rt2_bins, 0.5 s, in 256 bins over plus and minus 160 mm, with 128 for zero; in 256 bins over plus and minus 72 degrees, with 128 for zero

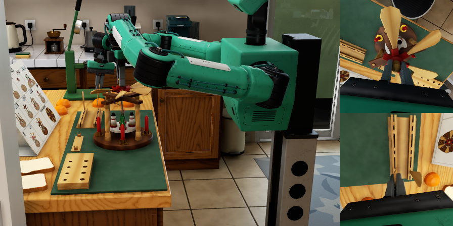R 649 -298 128, 12 9 -99, 98 15 14, 2. L 548 5 235, -1 0 -100, -25 97 0, 20. Base. Camera 529 1628 632, -9 -95 -30, -100 10 1

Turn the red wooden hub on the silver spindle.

0 106 175 151 142 80 175 254 128 128 128 128 128 128 233 128 128 128
